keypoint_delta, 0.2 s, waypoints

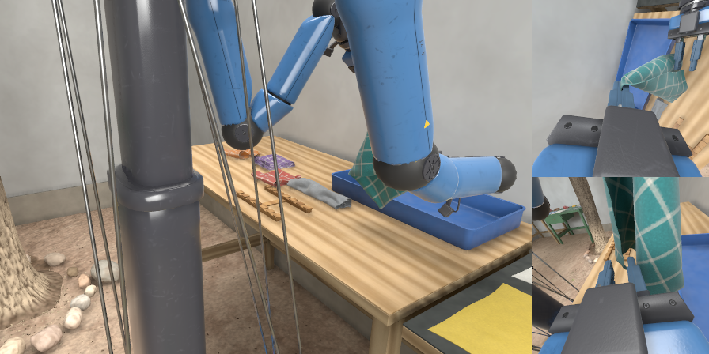R 312 286 905, -73 17 66, 67 1 74, 26. L 294 71 969, 71 64 28, -51 75 -41, 2. Base. Camera 478, 0 32 95, 100 -1 0

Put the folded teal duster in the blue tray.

R489502509 L500500500498503498502496502 B500500500
